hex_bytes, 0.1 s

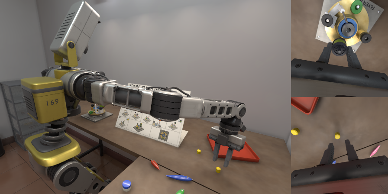R 299 396 483, -14 98 -12, 64 0 -77, 31. L -328 365 1062, 0 100 0, -91 0 42, 39. Base. Camera 453, 0 28 96, 100 -1 0

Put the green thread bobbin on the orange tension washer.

8147FB83F800800800B6E8008008008008008008D0800800800
